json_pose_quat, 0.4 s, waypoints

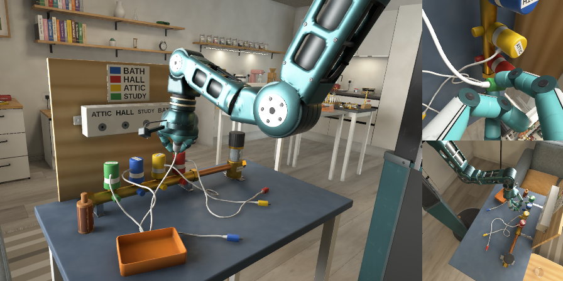R 305 -416 168, 2 -61 -79, -12 -78 61, 22, tips 0 30 107, 10 6 148, -14 8 151. Base. Camera 388 324 395, -23 -94 -25, -97 22 6
{"arm": {"position": [0.305, -0.416, 0.168], "rotation": [0.324, 0.944, -0.055, 0.027], "gripper": 0.022, "thumb": [0.000, 0.030, 0.107], "index": [0.010, 0.006, 0.148], "middle": [-0.014, 0.008, 0.151]}, "base": [0.000, 0.000, 0.000]}

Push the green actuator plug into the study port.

{"arm": {"position": [0.345, -0.471, 0.212], "rotation": [0.330, 0.927, 0.145, 0.104], "gripper": 0.018, "index": [-0.011, -0.006, 0.133], "middle": [0.008, -0.005, 0.136]}}
